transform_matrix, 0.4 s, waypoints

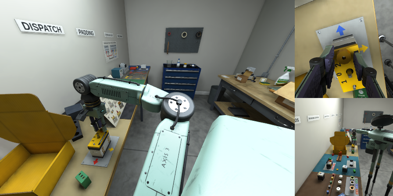R 650 -195 125, -1 0 -100, -95 -32 1, 32. Base. Camera 216 -68 525, 57 -65 -50, -75 -66 0
matrix: 0.317 -0.948 -0.007 0.650 -0.948 -0.317 -0.002 -0.195 0.000 0.007 -1.000 0.125; gripper: 0.032
base: 0.000 0.000 0.000

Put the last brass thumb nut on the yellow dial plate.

matrix: 0.316 -0.949 -0.008 0.648 -0.949 -0.316 -0.003 -0.194 0.000 0.008 -1.000 0.134; gripper: 0.041
